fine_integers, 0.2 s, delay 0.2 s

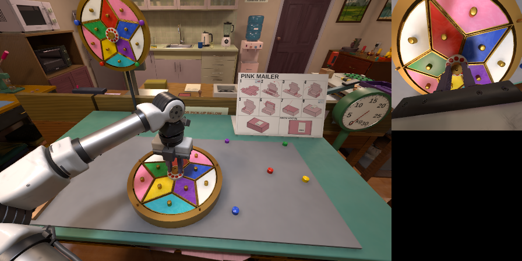R 616 99 935, 0 0 -100, -13 -99 0, 24. Base. Head 4 35. Camera 258 6 1341, 82 6 -57, 7 -100 0
61556,9862,93488,31338,-2111,-8,2416,0,0,0,693,6099

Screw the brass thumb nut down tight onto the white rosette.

61555,9862,93488,30270,-8360,-7,3516,1,1,0,684,6103
